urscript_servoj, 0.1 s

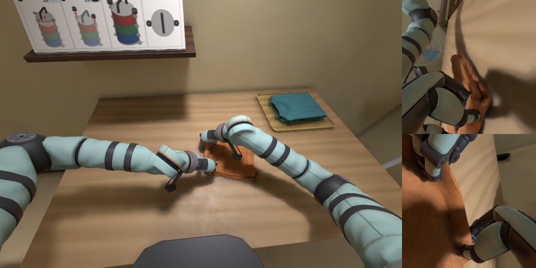R joints 42 36 -38 108 61 -74 -14, 527 -80 801, 49 -13 -86, 17 98 -5, 4, tips 10 28 105, 17 43 105, 4 45 106. L joints 76 38 -86 116 43 -44 18, 414 -60 801, 48 -13 -87, 17 98 -5, 5, tips 11 -30 105, 17 -48 104, 3 -45 106. Torso joints 198. Base. Head -5 42. Camera 169 -7 1310, 60 -7 -79, -9 -100 2
servoj([0.7398, 0.6242, -0.6650, 1.8816, 1.0652, -1.2861, -0.2405]) # right
rq_move(243) # right
set_thumb([0.010, 0.028, 0.105]) # right
set_index([0.017, 0.043, 0.105]) # right
set_middle([0.004, 0.045, 0.106]) # right
servoj([1.3246, 0.6719, -1.5059, 2.0192, 0.7439, -0.7734, 0.3088]) # left
rq_move(241) # left
set_thumb([0.011, -0.030, 0.105]) # left
set_index([0.017, -0.048, 0.104]) # left
set_middle([0.003, -0.045, 0.106]) # left
set_torso([0.198])
set_base([0.000, 0.000, 0.0000])
set_head([-0.0883, 0.7333])

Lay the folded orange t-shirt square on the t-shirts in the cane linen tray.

servoj([0.7445, 0.6351, -0.6555, 1.8949, 1.0840, -1.2903, -0.2345]) # right
rq_move(255) # right
set_thumb([0.014, 0.047, 0.098]) # right
set_index([0.017, 0.031, 0.100]) # right
set_middle([0.004, 0.037, 0.102]) # right
servoj([1.3472, 0.6715, -1.5039, 2.0311, 0.7698, -0.7949, 0.3193]) # left
rq_move(255) # left
set_thumb([0.015, -0.048, 0.098]) # left
set_index([0.017, -0.043, 0.102]) # left
set_middle([0.004, -0.037, 0.103]) # left
set_base([0.000, 0.000, 0.0002])
